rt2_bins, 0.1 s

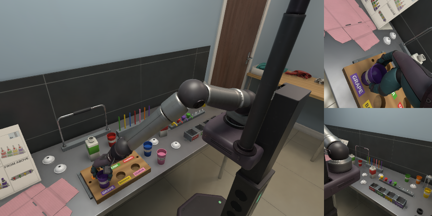R 342 591 89, 0 0 -100, 82 57 0, 44, tips 16 16 124, 24 76 126, 6 75 125, -10 42 57, -22 42 52. Base. Camera -256 782 828, 64 -57 -52, -64 -77 5

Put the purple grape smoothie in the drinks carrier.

0 128 128 125 128 128 128 176 128 128 128 128 128 128 128 128 128 128 128 128 128 128 128 128 128 128
